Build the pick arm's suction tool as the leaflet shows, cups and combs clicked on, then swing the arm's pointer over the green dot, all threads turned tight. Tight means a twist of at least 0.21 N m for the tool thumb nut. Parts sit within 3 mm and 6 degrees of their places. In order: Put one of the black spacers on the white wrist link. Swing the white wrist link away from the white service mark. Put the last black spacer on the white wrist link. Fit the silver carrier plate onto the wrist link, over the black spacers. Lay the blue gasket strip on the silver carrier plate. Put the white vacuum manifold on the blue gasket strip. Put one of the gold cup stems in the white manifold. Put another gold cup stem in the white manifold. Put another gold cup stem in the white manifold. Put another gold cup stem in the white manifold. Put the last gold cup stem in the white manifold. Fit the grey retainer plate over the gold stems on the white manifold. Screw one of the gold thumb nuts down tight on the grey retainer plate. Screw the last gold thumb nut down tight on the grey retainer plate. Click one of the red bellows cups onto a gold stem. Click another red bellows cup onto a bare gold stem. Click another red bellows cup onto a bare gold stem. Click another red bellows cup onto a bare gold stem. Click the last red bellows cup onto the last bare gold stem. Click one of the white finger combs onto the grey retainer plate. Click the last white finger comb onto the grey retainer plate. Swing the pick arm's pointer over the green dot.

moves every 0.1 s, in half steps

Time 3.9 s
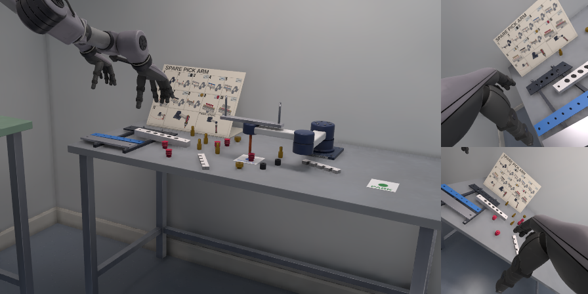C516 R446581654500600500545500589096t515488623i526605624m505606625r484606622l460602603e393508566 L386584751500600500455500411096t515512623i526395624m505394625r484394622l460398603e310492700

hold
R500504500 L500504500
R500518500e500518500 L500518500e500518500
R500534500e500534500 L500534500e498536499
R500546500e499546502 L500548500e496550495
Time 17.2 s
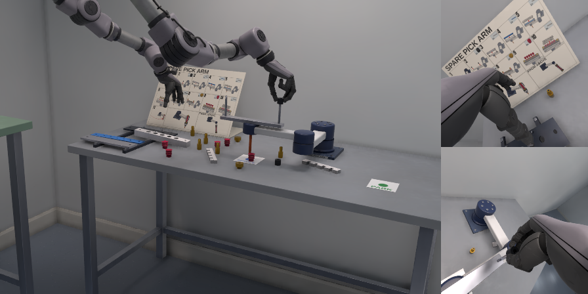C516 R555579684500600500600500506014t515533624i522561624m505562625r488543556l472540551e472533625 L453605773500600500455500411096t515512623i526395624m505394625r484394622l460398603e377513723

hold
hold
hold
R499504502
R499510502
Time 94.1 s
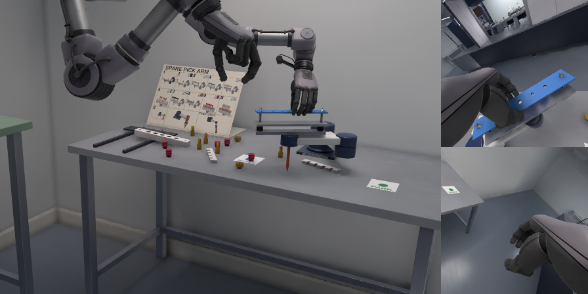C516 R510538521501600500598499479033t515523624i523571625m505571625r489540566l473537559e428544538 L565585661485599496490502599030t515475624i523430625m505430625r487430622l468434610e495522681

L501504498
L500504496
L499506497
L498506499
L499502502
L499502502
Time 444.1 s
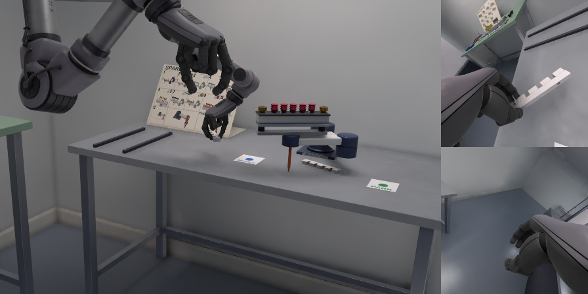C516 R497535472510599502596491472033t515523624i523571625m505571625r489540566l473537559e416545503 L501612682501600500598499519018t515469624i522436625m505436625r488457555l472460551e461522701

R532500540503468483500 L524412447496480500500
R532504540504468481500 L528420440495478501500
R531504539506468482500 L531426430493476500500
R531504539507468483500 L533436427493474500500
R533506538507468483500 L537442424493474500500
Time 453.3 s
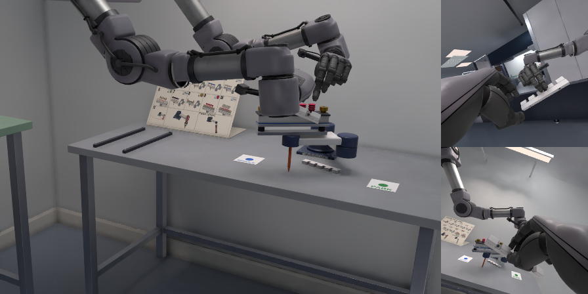C516 R539552535503563577542429557007t515535624i521556625m505556624r488543556l472540551e458530515 L562548551471576442494559580033t515477624i523429625m505429625r489460566l473463559e504536627

L501476554517470491500
L498480555517470494500
L498482555517468494500
L500482551517468494500
L500484551518470497500
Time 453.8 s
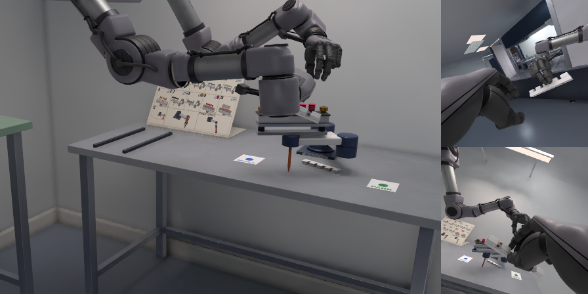C516 R539552534503563577542429557007t515535624i521556625m505556624r488543556l472540551e458530515 L562543567492586450472546584033t515477624i523429625m505429625r489460566l473463559e494542641

L502484552520470498500
L500484551519470499500
L500486548519470499500
L501488549521470500500
L501486549520470502500
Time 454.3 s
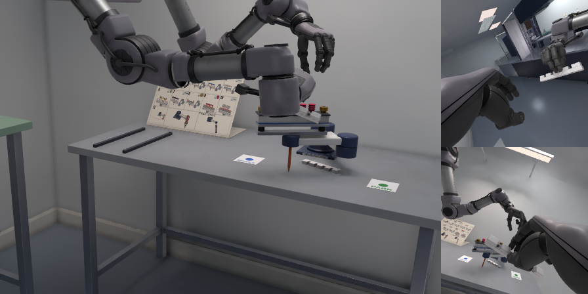C516 R539552534503563577542429557007t515535624i521556625m505556624r488543556l472540551e458530515 L563540580504593464451533581033t515477624i523429625m505429625r489460566l473463559e488544648

L500486551520468505500
L500488551520468505500
L501490549520470505500
L501492549519470507500
L502492548518470508500
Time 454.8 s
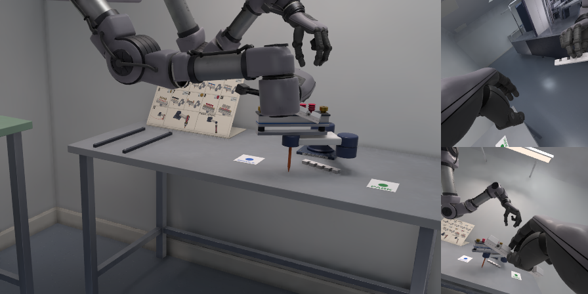C516 R539552534503563577542429557007t515535624i521556625m505556624r488543556l472540551e458530515 L563537594507598483427517567033t515477624i523429625m505429625r489460566l473463559e487545649

L502496548520468509500
L504498549519468511500
R500500500 L503502546517472510500
L501506533514480508500
L502510517509490505500
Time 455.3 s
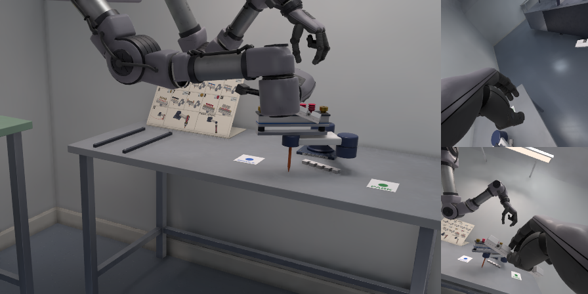C516 R539552535503563577542429557007t515535624i521556625m505556624r488543556l472540551e458530515 L563537607501600499411501545033t515477624i523429625m505429625r489460566l473463559e489544645

L501508505
L501504503502500501500
hold
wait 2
Rt500512496i500494498 B500500501
B500500505
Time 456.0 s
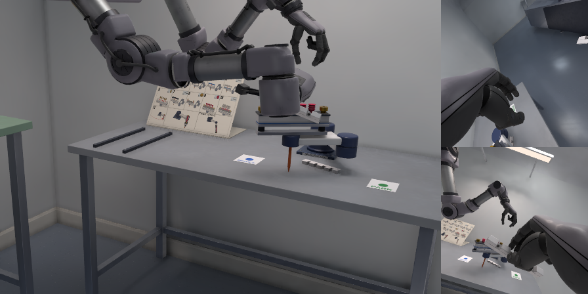C516 R539552535503563577542429557007t514535624i521556625m505556624r488543556l472540551e458530515 L563538608500600500411500545033t515477624i523429625m505429625r489460566l473463559e489544645

B500499511
B501498518
B502498524
B502498529
B502497534
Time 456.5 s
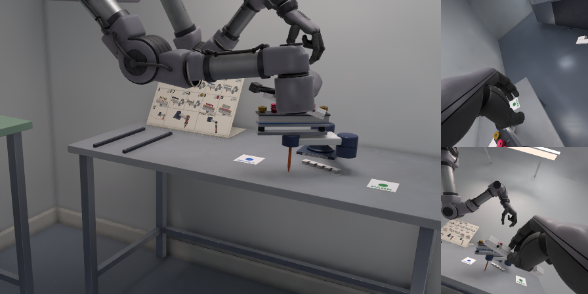C516 R543552542498563577537429560007t514535624i521556625m505556624r488543556l472540551e463530517 L562538617500600500408500538033t515477624i523429625m505429625r489460566l473463559e485544649

B502496540
B503496546
B504496550
B504496555
B504495559
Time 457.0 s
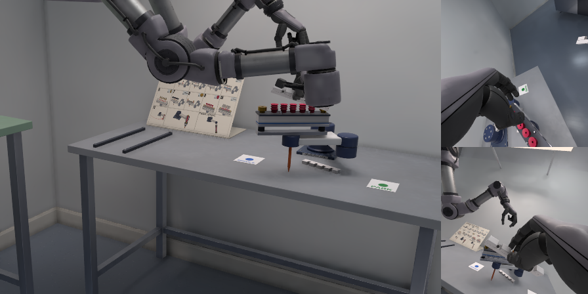C516 R551552565482563575525429566007t514535624i521556625m505556624r488543556l472540551e477530523 L554538643500600500402500519033t515477624i523429625m505429625r489460566l473463559e474544657

B504495563
B505494566
B505494571
Rt502512497 B505494575
B505494578
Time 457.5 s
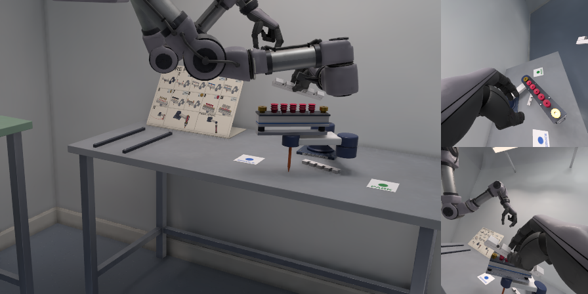C516 R554552593465563569508429570007t514535624i521556625m505556624r488543556l472540551e493530536 L539538669500600500400500495033t515477624i523429625m505429625r489460566l473463559e456544665

B506493580
B506493582
B506493584
B506494583
B506493585
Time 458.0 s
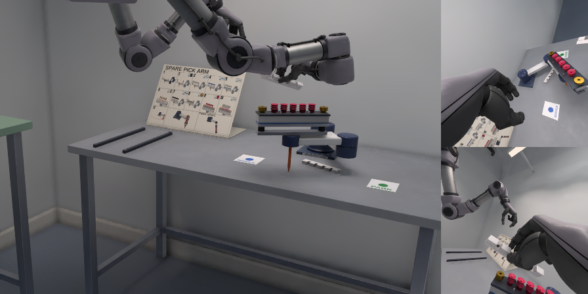C516 R547552634444563553484429569007t515535624i521556625m505556624r488543556l472540551e507530557 L507538700500600500407500462033t515477624i523429625m505429625r489460566l473463559e433544668

B506493586
B506493585
L500502500 B506493585
B506493584
B506493584
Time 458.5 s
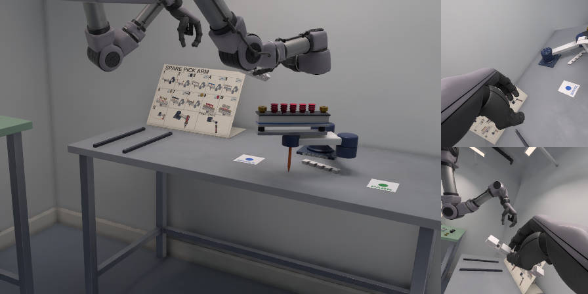C516 R528552667430563532463429560007t515535624i521556625m505556624r488543556l472540551e515530582 L469538717500600500424500434033t515477624i523429625m505429625r489460566l473463559e409544663

B506494581
B505494577
Rt501512496 B505494575
B505494574
Rt502513495i499493497m500494497 B505494570
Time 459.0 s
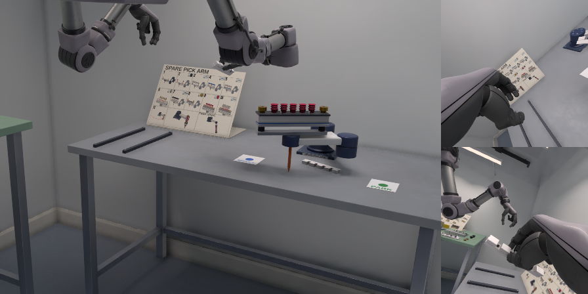C516 R505552689424563513449429548006t515535624i521556625m505556624r488543556l472540551e515530606 L436538722500600500444500417033t515477624i523429625m505429625r489460566l473463559e389544653

Rt501512496i499493498 B504494567
B504495562
B504495558
Rt501513495 B504496552
Rt502515495i499492497m500493497 B503496548
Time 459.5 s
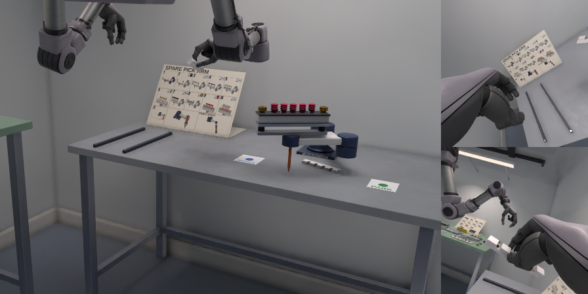C516 R480552703423563493439429534006t515535624i521556625m505556624r488543556l472540551e510530624 L404538718500600500466500406033t515477624i523429625m505429625r489460566l473463559e377544641

Rt502517494i499491496 B503496543
Rt502515495i499492497 B503497538
Rt502513496i499493497m500495498 B502497532
Rt502512496i500494498 B501498526
Rt502514495i499493497 B501498521
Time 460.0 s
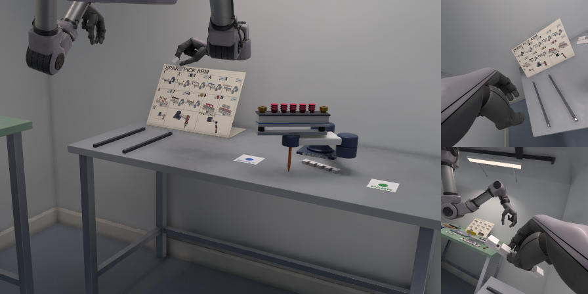C516 R466552708424563484435429527006t515535624i521556625m505556624r488543556l472540551e505530634 L389538713500600500478500403033t515477624i523429625m505429625r489460566l473463559e371544632

Rt502516494i499492497m500493497 B501499515
Rt501512496i499493498m500495498 B501499509
hold
hold
hold
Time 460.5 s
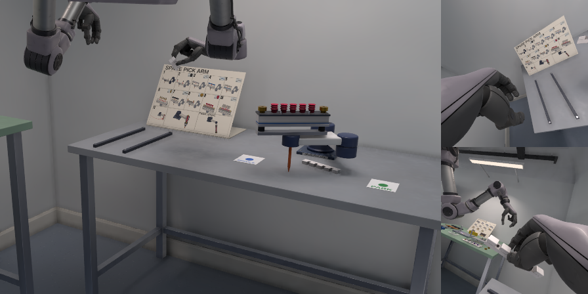C516 R463552709425563482434429525006t515536624i521556626m505557625r488543556l472540551e504530636 L386538712500600500481500402033t515477624i523429625m505429625r489460566l473463559e370544630

hold
R509500496501504498500
R519502490500508496500
R533504480501512491500
R547504474503516488500
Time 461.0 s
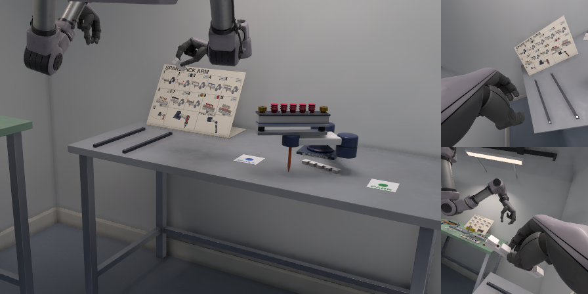C516 R467553707426566487433431528006t515535624i521556626m505557625r488543556l472540551e505534631 L386538712500600500481500402033t515477624i523429625m505429625r489460566l473463559e370544630

R559506470502522485500
R567508465501526482500t502513496i499493497
R569508461499526481500t502515495i499492496m500494497
R571508462499528481500t502517494i499491496m500493496
R570508464499526481500t502518493i499490496m500492496
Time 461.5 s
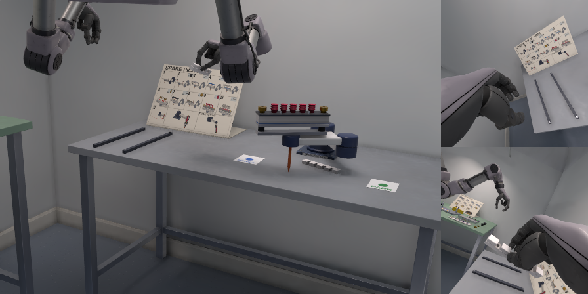C516 R487555698439579505431444546006t515536624i521556625m505556624r488543556l472540551e515544611 L386538712500600500481500402033t515477624i523429625m505429625r489460566l473463559e370544630

R568508463498526483500
R570508464497526482500
R570508464495528481500
R570508464494528483500
R568510463494526483500
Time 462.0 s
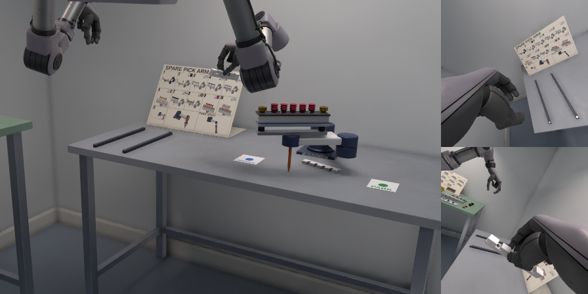C516 R505558689455588515436456563005t515536623i521556625m505556624r488543556l472540551e529545592 L386538712500600500481500402033t515477624i523429625m505429625r489460566l473463559e370544630

R570510464494526483500
R569510466492526482500
R568512468491526483500t501511497i499493498m500495498
R568512468491528483500
R569512466488528484500
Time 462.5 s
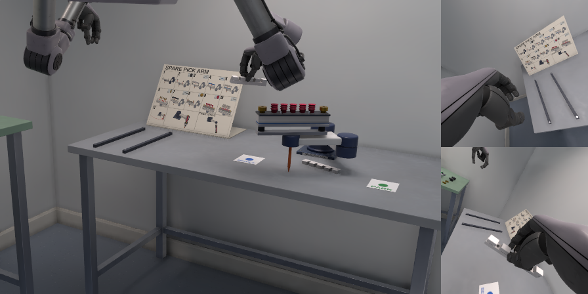C516 R525561680474595517448471580006t515535624i521556625m505556625r488543556l472540551e543540575 L386538712500600500481500402033t515477624i523429625m505429625r489460566l473463559e370544630

R569512466488526484500t502512496
R569514469488526484500
R569514469487528486500t502514495
R569516469486528487500t501512496
R568518468485526486500
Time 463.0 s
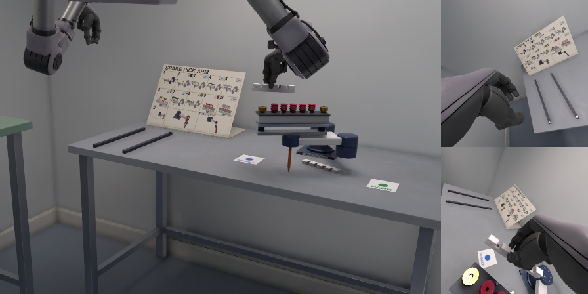C516 R546565670492599509470489595006t515536624i521556626m505557625r488543556l472540551e554530564 L386538712500600500481500402033t515477624i523429625m505429625r489460566l473463559e370544630

R570522467485526486500
R564524470485524489500t501513495
R543520481491516492500t501512496
R522514490496510495500
R506508497
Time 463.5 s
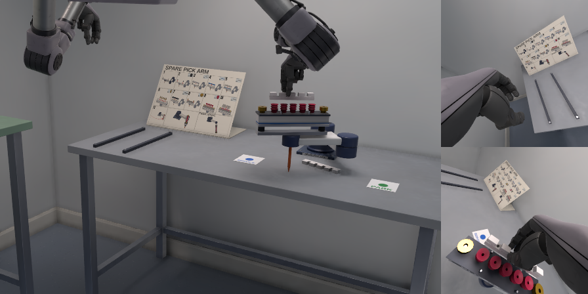C516 R558570665500600501485499599006t515536624i521556626m505557625r488543556l472540551e559524559 L386538712500600500481500402033t515477624i523429625m505429625r489460566l473463559e370544630

R501504498498500499500
hold
hold
R500500500
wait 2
R499504502502498501500
R501508503504498500500
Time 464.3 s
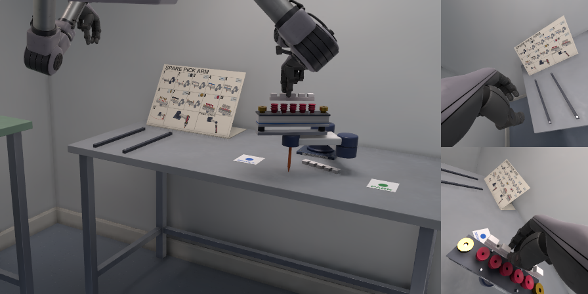C516 R559571665500600500484500599006t515536624i521556626m505557625r488543556l472540551e558525559 L386538712500600500481500402033t515477624i523429625m505429625r489460566l473463559e370544630

R502514501
R500518500
R497520501
R500520500
R501518498
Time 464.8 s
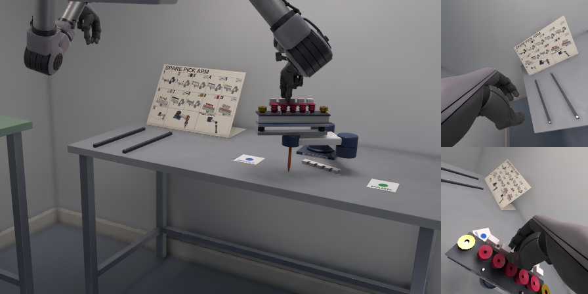C516 R558576665500600502484498599006t515536624i521556626m505557625r488543556l472540551e555528559 L386538712500600500481500402033t515477624i523429625m505429625r489460566l473463559e370544630

R500512500
R500510500
R500510500
hold
R500504500
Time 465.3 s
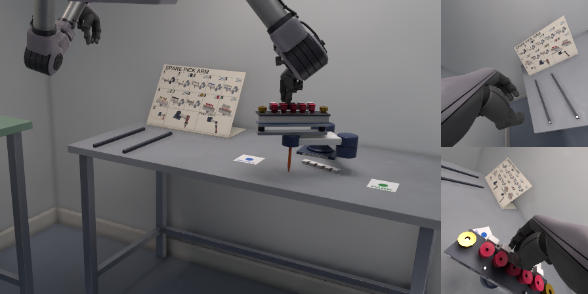C516 R559578665500600502484498599006t515536624i521556626m505557625r488543556l472540551e553530560 L386538712500600500481500402033t515477624i523429625m505429625r489460566l473463559e370544630

Rt502512496
hold
hold
R500504500
R500508500
R498514499
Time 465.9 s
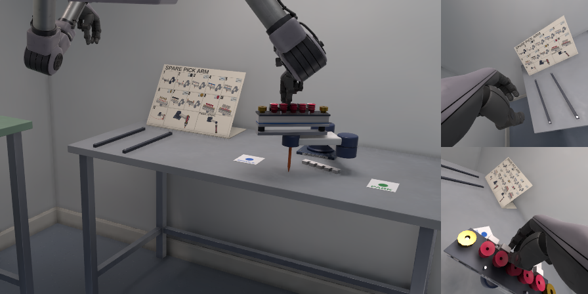C516 R559580665500600502484498599006t515536624i521556626m505557625r488543556l472540551e552531560 L386538712500600500481500402033t515477624i523429625m505429625r489460566l473463559e370544630

R498518499
R499524497t502514495i499493497
R499528497t502516494i499492496m500494497
R500528496t502518494i499491497m500494497
Ri499492497
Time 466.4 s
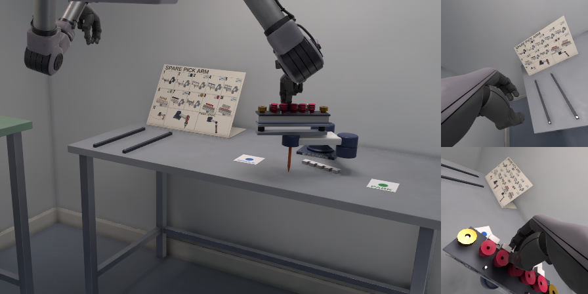C516 R559581665500600503484498599004t515537623i521555625m505555623r488543556l472540551e550532560 L386538712500600500481500402033t515477624i523429625m505429625r489460566l473463559e370544630

hold
hold
R499514495
R499504495
R499498495
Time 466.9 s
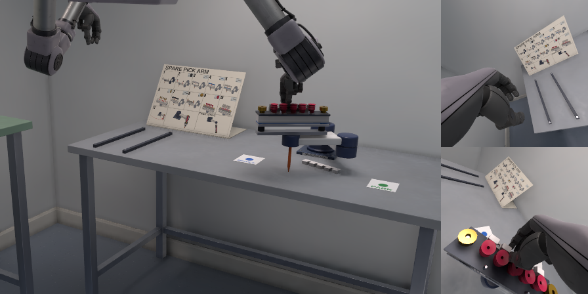C516 R559580665500600502484498599004t515537623i521556625m505556624r488543556l472540551e551532560 L386538712500600500481500402033t515477624i523429625m505429625r489460566l473463559e370544630

R500494496
R499494497
R500494500
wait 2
R500496500
R499500502
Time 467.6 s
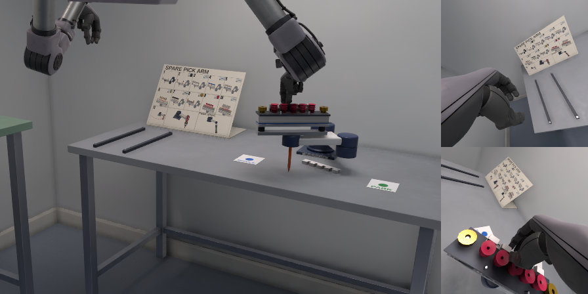C516 R559580665500600502484498599004t515538624i521556625m505556624r488543556l472540551e552531560 L386538712500600500481500402033t515477624i523429625m505429625r489460566l473463559e370544630

Rt501510496i500495498m500496498r500499502l500499502
R498500503t501501499i500502499m500502500r500499505l500499504
R500500504t500494501i501507500m500507501r500497507l501497506
Rt500493501i501508501m500507501r500498507l501498506
R499496502t500494501r500499505l500499505
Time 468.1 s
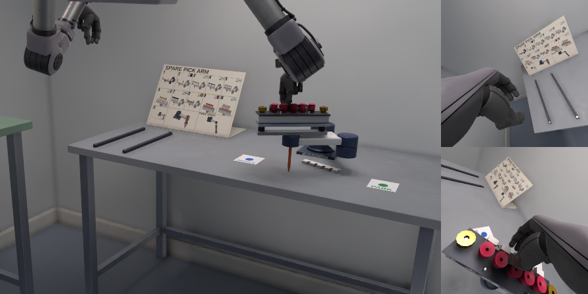C516 R559580666500600502484498599016t515532624i522563625m505563625r489540564l473537558e551532561 L386538712500600500481500402033t515477624i523429625m505429625r489460566l473463559e370544630

R500492500i500502500r500500503
R501486498t500496500
R501480498
R500468500
R500458500t500496500i500502500m500503500
